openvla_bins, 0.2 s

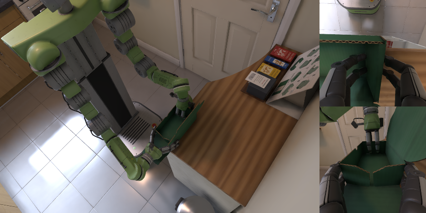R 35 164 1221, 60 -64 48, 80 45 -39, 126, tips 18 -75 146, 18 73 147, -18 75 147, -18 -76 146. L 152 35 1289, 19 53 82, 63 -71 32, 29, tips 18 22 145, 18 -22 145, -18 -21 145, -18 23 145. Base. Camera 1962, -14 -50 -85

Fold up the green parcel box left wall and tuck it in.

128 128 128 128 128 128 239 128 128 128 128 128 129 128 128 128 128 128 128 128 128 128 127 127 129 20 128 125 128 128 131 127 128 131 127 128 125 128 128 128 128
